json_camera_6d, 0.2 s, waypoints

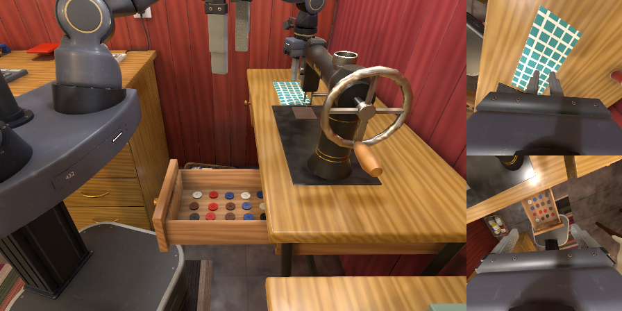R -2 -155 413, 0 82 58, -27 56 -79, 110. L 214 -263 909, -3 82 57, 92 -21 34, 20. Camera 1130, 0 -81 -58
{"right": {"position": [-0.002, -0.155, 0.413], "rotation": [0.963, 0.159, -0.217, -0.269, 0.556, -0.786], "gripper": 0.110}, "left": {"position": [0.214, -0.263, 0.909], "rotation": [-0.401, -0.536, 0.743, 0.916, -0.209, 0.343], "gripper": 0.020}}

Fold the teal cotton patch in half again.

{"right": {"position": [-0.002, -0.156, 0.413], "rotation": [0.963, 0.158, -0.218, -0.269, 0.557, -0.785], "gripper": 0.110}, "left": {"position": [0.203, -0.268, 0.907], "rotation": [-0.677, -0.431, 0.596, 0.736, -0.388, 0.555], "gripper": 0.035}}
